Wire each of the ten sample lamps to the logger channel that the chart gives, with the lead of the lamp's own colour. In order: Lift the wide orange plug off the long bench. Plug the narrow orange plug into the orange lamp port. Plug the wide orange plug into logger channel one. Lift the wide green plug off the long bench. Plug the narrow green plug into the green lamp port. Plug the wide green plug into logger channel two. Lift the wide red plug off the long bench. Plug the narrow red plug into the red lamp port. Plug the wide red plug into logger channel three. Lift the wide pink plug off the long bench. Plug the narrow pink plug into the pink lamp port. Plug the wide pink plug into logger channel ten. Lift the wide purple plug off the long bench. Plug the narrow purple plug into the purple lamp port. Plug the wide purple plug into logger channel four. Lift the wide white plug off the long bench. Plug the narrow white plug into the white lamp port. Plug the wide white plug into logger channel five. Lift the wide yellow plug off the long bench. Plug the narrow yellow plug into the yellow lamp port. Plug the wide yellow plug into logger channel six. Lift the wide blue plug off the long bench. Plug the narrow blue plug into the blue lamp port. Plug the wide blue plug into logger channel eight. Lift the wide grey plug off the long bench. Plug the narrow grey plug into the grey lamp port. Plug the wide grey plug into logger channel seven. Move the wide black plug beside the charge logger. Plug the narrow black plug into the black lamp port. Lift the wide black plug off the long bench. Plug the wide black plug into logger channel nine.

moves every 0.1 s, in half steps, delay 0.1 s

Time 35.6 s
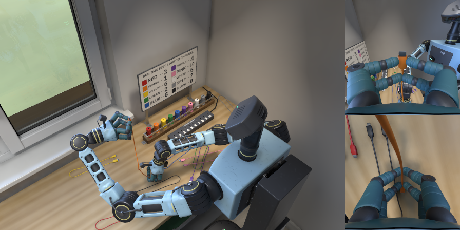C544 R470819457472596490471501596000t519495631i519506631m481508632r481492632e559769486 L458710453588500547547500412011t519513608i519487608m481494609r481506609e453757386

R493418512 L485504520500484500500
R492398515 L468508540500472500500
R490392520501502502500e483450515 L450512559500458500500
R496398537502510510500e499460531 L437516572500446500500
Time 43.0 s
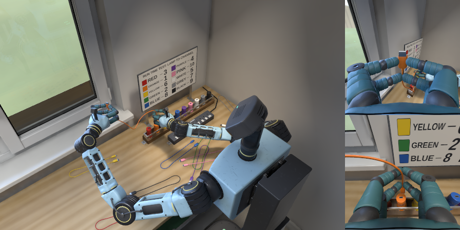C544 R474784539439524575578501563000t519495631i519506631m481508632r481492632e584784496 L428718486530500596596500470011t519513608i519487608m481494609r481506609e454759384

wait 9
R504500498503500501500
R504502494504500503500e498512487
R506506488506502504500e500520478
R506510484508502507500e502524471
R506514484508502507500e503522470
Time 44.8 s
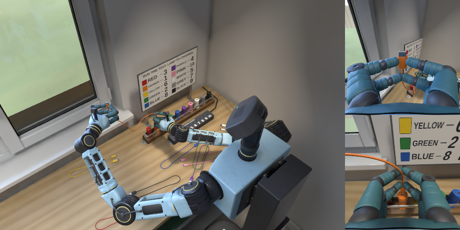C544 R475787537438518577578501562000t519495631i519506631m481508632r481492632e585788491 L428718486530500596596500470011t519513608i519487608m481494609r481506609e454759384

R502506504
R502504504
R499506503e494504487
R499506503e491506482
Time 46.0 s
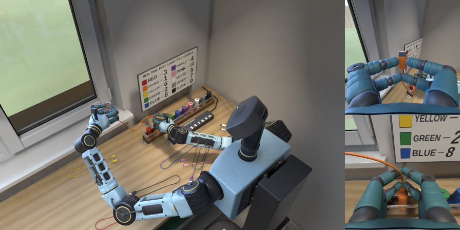C544 R474790538438516577578501563000t519495631i519506631m481508632r481492632e584791486 L428718485530500596596500470011t519513608i519487608m481494609r481506609e454759384

R502520504e497506488
Re497506488
hold
R503504501
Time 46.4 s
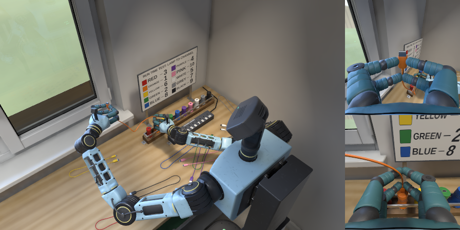C544 R474792538438516577578501563000t519495631i519506631m481508632r481492632e583791485 L429718485530500596596500470011t519513608i519487608m481494609r481506609e454759384

R505498497e498504487
R505494497
R505492497
hold
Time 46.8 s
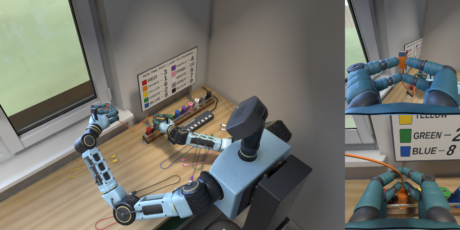C544 R474792538438517577578501563000t519495631i519506631m481508632r481492632e583792483 L428718486530500596596500470011t519513608i519487608m481494609r481506609e454759384

hold
hold
hold
hold
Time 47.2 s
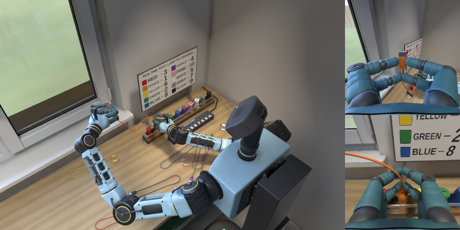C544 R474791538438517577578501562000t519495631i519506631m481503630r481496630e583792483 L428718486530500596596500470011t519513608i519487608m481494609r481506609e454759384

hold
hold
hold
hold
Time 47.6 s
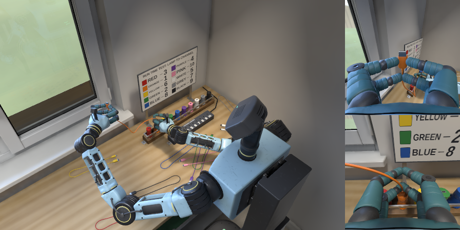C544 R474791538438516577578501562000t519495631i519506631m481501629r481499629e583792483 L428718486530500596596500470011t519513608i519487608m481494609r481506609e454759384

hold
hold
hold
hold
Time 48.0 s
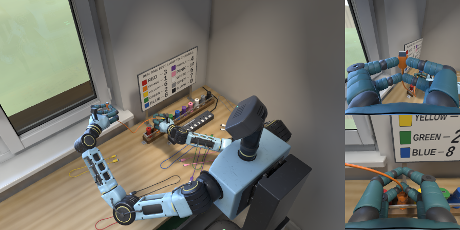C544 R474791538438516577578501562000t519495631i519506631m481500629r481499629e583792483 L428718486530500596596500470011t519513608i519487608m481494609r481506609e454759384

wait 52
Rt500510495m500490494r500510494
Rt500504497i500491495m500497497r500503497
Rt500494500i500503499m500509501r500492501
Rt500489500i500511500m500516502r500484502
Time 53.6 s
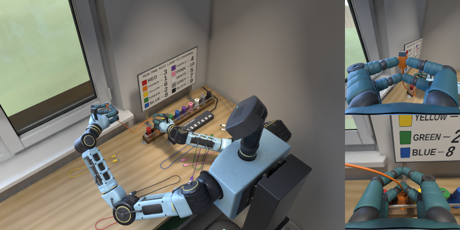C544 R474791538438516577578501562000t519495631i519506631m481500629r481499629e583792483 L428718486530500596596500470011t519513608i519487608m481494609r481506609e454759384

Rt500490501m500517503r500483503
Rm500513502r500486502
Rm500506500r500494500
Ri500502500m500501500r500499500
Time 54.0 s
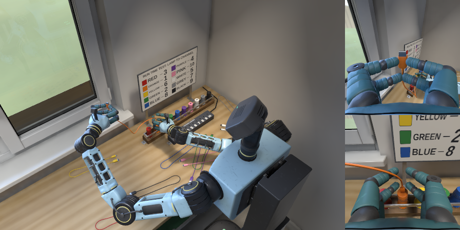C544 R474791537438517577578501562014t519484631i519515631m481516631r481484631e583792483 L428718485530500596596500470011t519513608i519487608m481494609r481506609e454759384

hold
hold
Rr500501500
hold
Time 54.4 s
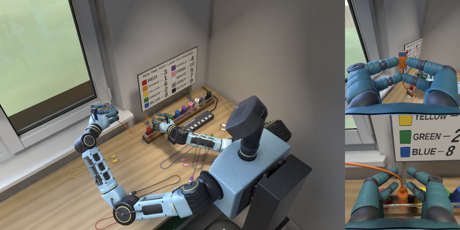C544 R474791538438517577578501562017t519483631i519517631m481517631r481482631e583792483 L428718486530500596596500470011t519513608i519487608m481494609r481506609e454759384

hold
hold
R503494496
R506492495t500505500i500495500m500495500r500505500
hold
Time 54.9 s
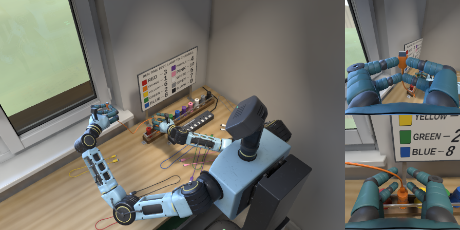C544 R474791537438517577578501562017t519483631i519517631m481517631r481483631e583792483 L428718486530500596596500470011t519513608i519487608m481494609r481506609e454759384

Rt500506500i500495500m500495500r500505500
R504498498t500506500i500495500m500495500r500505500
Rt500506500i500495500m500495500r500505500
Rt500506500i500495500m500495500r500505500
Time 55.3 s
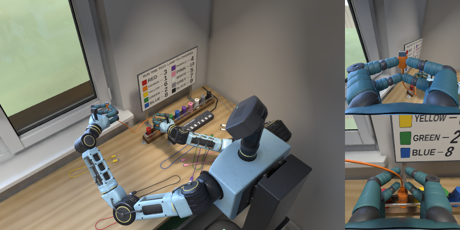C544 R475790537438517577578501562006t519490631i519512631m481512631r481488631e584792483 L428718486530500596596500470011t519513608i519487608m481494609r481506609e454759384

Rt500506500i500495500m500495500r500505500
Rt500506500i500495500m500495500r500505500
Ri500494500m500500499r500501500
Rt500505499i500493499m500500499
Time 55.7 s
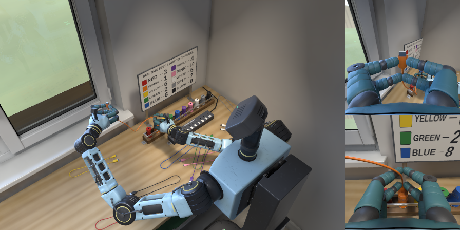C544 R474790537438517577578501562000t519495632i519508632m481509632r481491632e584792482 L428718486530500596596500470011t519513608i519487608m481494609r481506609e454759384

Rt500504499m500497499r500503499
Rt500507496i500491495m500491497r500509496
Rt500509495i500489494m500489496r500511495
Rt500509496m500489496
hold
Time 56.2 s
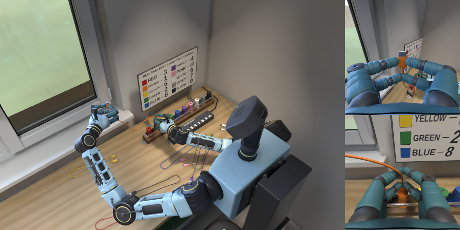C544 R474790537438517577578501562000t519497632i519508632m481508632r481492632e584792483 L428718486530500596596500470011t519513608i519487608m481494609r481506609e454759384

R501500502i500488495r500511496
R501502502t500508496r500512495
R499504503m500489495
R501506502i500487494m500488495
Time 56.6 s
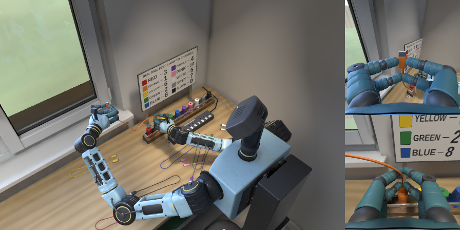C544 R474790537438517577578501562000t519497632i519508632m481508632r481492632e583792483 L428718485530500596596500470011t519513608i519487608m481494609r481506609e454759384

R501510502t500509495i500485493m500487494r500514494
R501512502t500510495i500484492m500485493r500516493
R501516502t500512494i500482491m500483492r500517492
R502518504i500481491m500482491r500519491
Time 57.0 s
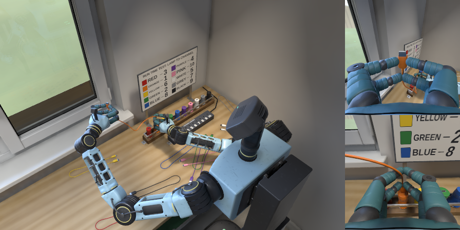C544 R474791537438516577578501562000t519497632i519508632m481508632r481492632e583792482 L428718485530500596596500470011t519513608i519487608m481494609r481506609e454759384

R502518504t500513493i500480490m500481490r500520490
hold
R503514501
R503508501
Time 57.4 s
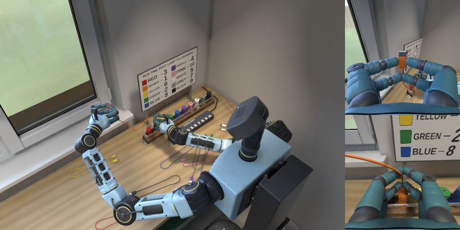C544 R474791537438516577578501563000t519497632i519508632m481508632r481492632e583792482 L429718485530500596596500470011t519513608i519487608m481494609r481506609e454759384

R503500501
R504498500
R504496498
R504496498
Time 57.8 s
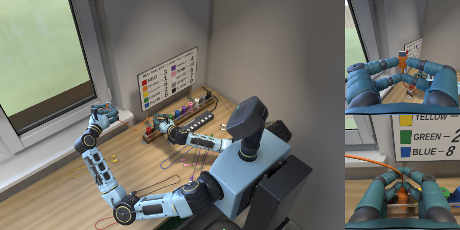C544 R474791537438516577578501563000t519497632i519508632m481508632r481492632e583792482 L428718486530500596596500470011t519513608i519487608m481494609r481506609e454759384

hold
hold
Rr500519490
hold
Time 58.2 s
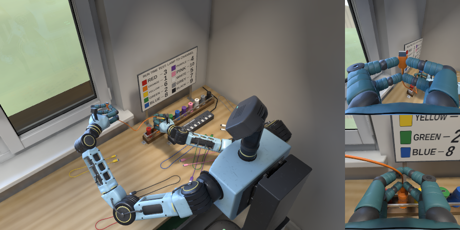C544 R474791537438517577578501562000t519497632i519508632m481508632r481492632e583792482 L428718486530500596596500470011t519513608i519487608m481494609r481506609e454759384

hold
Rt500511494i500482491m500483491r500517491
Rt500502497i500492495m500492495r500507495
Rt500491499i500503498m500503498r500497498
Rt500488499i500507499m500507499r500493499
Rt500490500m500508500r500492500
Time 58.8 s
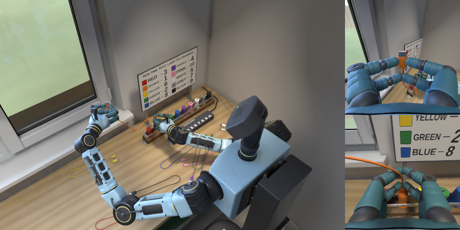C544 R474791537438517577578501562000t519495631i519508631m481509631r481492631e583792482 L428718486530500596596500470011t519513608i519487608m481494609r481506609e454759384

hold
Rm500502500r500497500
hold
Rm500499500
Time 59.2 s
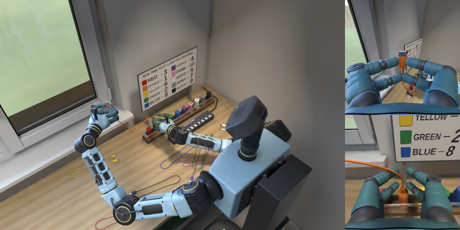C544 R474791537438517577578501562013t519485631i519515631m481515631r481485631e583792482 L428718486530500596596500470011t519513608i519487608m481494609r481506609e454759384

Rr500501500
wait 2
R507496497
R511494490
R521490479
R530484466
R545476450e534520488
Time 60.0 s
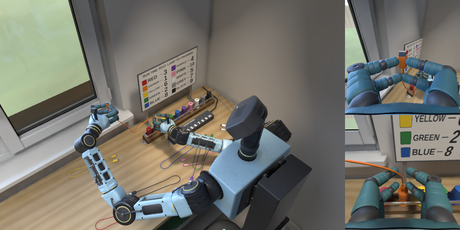C544 R476790535438517577578501563013t519485631i519515631m481515631r481485631e584793482 L428718486530500596596500470011t519513608i519487608m481494609r481506609e454759384

R553468435501498502500t500494500i500507500m500507500r500493500e546524485
R562462415500488504500t500491500i500509500m500509500r500491500e562526486
R566456400501476506500e578524492
R564448383500460504500e591518506
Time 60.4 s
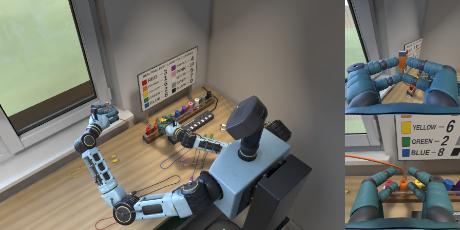C544 R483785525436516575576502565025t519479631i519520631m481521631r481479631e591797479 L428718486530500595595500470011t519513608i519487608m481494609r481506609e454759384

R562442373497448499500t500499500e589506524
R553440373488442493500e568492541
R543442385475442485500e538482553
R522448412456446486500e507476552
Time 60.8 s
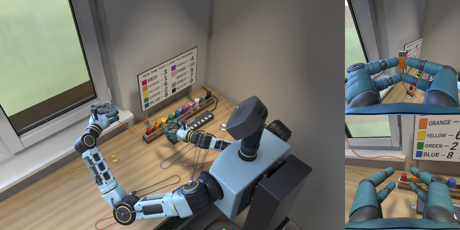C544 R492777505419519555557504582031t519476631i519524631m481524631r481476631e605799481 L428718486530500595595500470011t519513608i519487608m481494609r481506609e454759384

R507456439436452491500e486474546
R493462466419456496500
R486468480410460501500 L504500500499500503500
R483472488404462503500 L513506498500504509500
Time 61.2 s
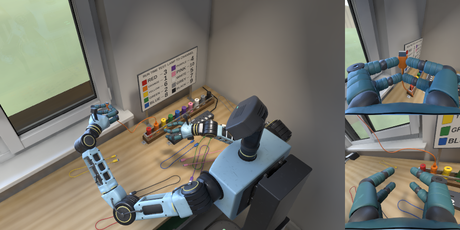C544 R492771495410536524536531588031t519476631i519524631m481524631r481476631e605795488 L428718486530500596596500470011t519513608i519487608m481494609r481506609e454759384

R480474490400464503500 L521516497502510519500
R478476491398464504500 L539534493506522535500
R478478491398464504500 L554552488509534551500
R477480489401466505500 L566566484514544562500
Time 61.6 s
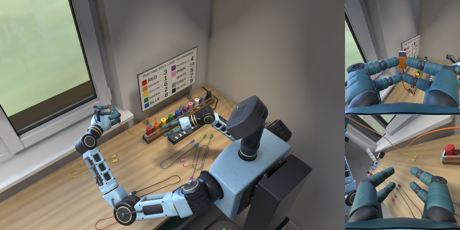C544 R489768493408537486520573565031t519476631i519524631m481524631r481476631e600793491 L432721485535502594593511465010t519513608i519487608m481494609r481506609e454760384

R476482487401466505500 L573574481521550568500
R474484483401466505500 L575580480530554568500
R473488480404468503500 L574582478538554566500
R467488478418472504500 L573584477545556563500
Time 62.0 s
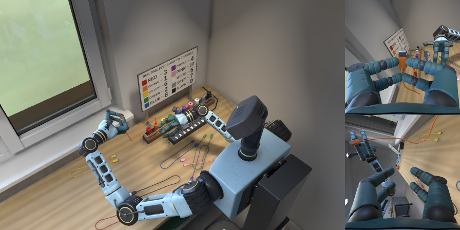C544 R484765490413518453509598520031t519476631i519524631m481524631r481476631e593793488 L442733482556508583571546447010t519513608i519487608m481494609r481506609e457765386

R462490476435478502500 L572586475552556557500
R452492474457486503500 L571586473561556553500i500503499
R445494473 L569588474566554546500t500499500i500502499m500506497r500494497
R440496475 L566588475572550541500t500497502i500503502m500505500r500495500
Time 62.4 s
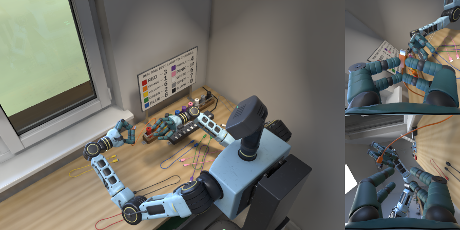C544 R478763486420498440507599486031t519476631i519524631m481524631r481476631e585792483 L453747478575507566537578450006t519511607i519489607m481494609r481506609e460771390

R441496477 L562584477572546535500i500503502
R451498481 L551568482563536526500t500497501i500503502m500506499r500494499
R465498486 L540550486548528517500t500495501i500504501
L525528492529516510500t500495500i500505500
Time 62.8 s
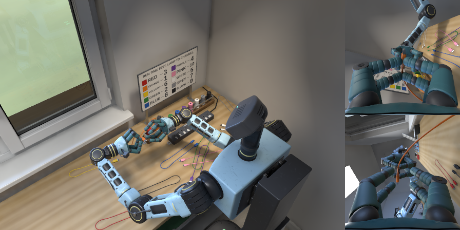C544 R468763483420496440507598484031t519476631i519524631m481524631r481476631e578789482 L462759474588499548513597478000t519508609i519492609m481494612r481506612e466777394

Lt500495500i500505500
Lt500494500i500506500
R502498499500500500500 L504500498t500494499i500506499
Lt500496497i500506496m500508494r500492494
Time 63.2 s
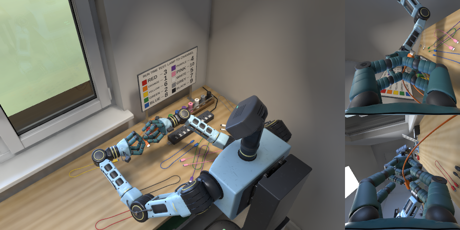C544 R466763482420496440507598484031t519476631i519524631m481524631r481476631e576788482 L464762473590498543509599486000t519505611i519494612m481494612r481506612e468779396

Lt500494494i500511491m500512491r500488491
Lt500492492i500513488m500515488r500485488
hold
hold
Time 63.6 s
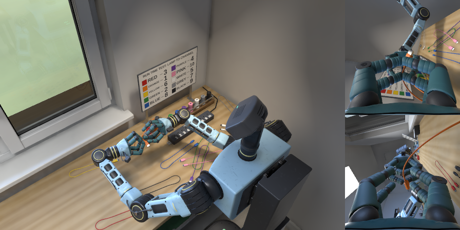C544 R466763482420496440507598484031t519476631i519524631m481524631r481476631e576788482 L464762473590498543509599486000t519504610i519494611m481495612r481505612e468779396

Li500512490
hold
hold
hold
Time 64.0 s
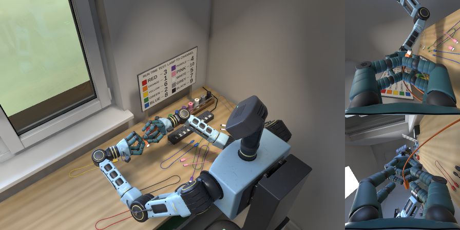C544 R466763482420496440507598484031t519476631i519524631m481524631r481476631e576788482 L464762473590498543509599486000t519504610i519494611m481495612r481505612e468779396

hold
hold
hold
hold
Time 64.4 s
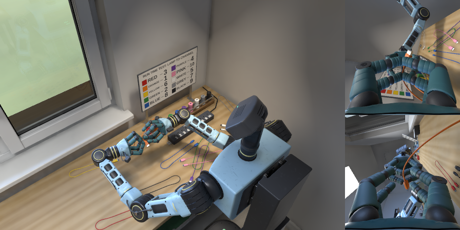C544 R466763482420496440507598484031t519476631i519524631m481524631r481476631e576788482 L464762473590498543509599486000t519504610i519494611m481495612r481505612e468779396

hold
hold
hold
hold
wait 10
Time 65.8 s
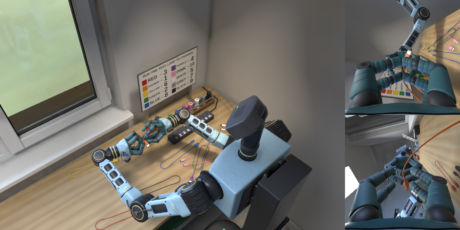C544 R466763482420496440507598484031t519476631i519524631m481524631r481476631e576788482 L464762473590498543509599486000t519504610i519494611m481495612r481505612e468779396

hold
hold
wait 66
R502498499503500501500t500501500i500499500r500501500
R501498497512500506500i500497500m500498500r500502500
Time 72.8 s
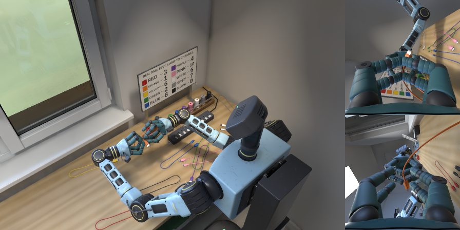C544 R466763482420496440507598484031t519476631i519524631m481524631r481476631e576788482 L464762473590498543509599486000t519504610i519494611m481495612r481505612e468779396

R497496495523500511500t500505499i500491498m500491498r500509498
R490496489538498520500t500501500i500498500m500498500r500502500
R484494485549498523500t500506499i500491498m500492498r500508498
R481494483545498521500t500501501i500501501m500500501r500499501
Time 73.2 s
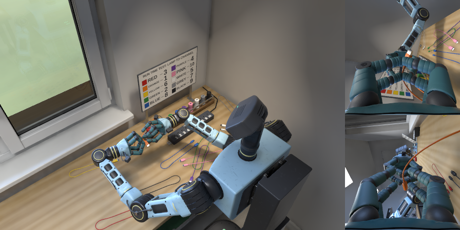C544 R465763481421499439501600497023t519479630i519519630m481519630r481481630e575787482 L464762473590498543509599486000t519504610i519494611m481495612r481505612e468779396

R483496482531498514500t500504499i500494498m500495499r500505499
R487498486517500508500t500499501i500503501m500502501r500498501
R493498490m500502501r500498501
R497498495
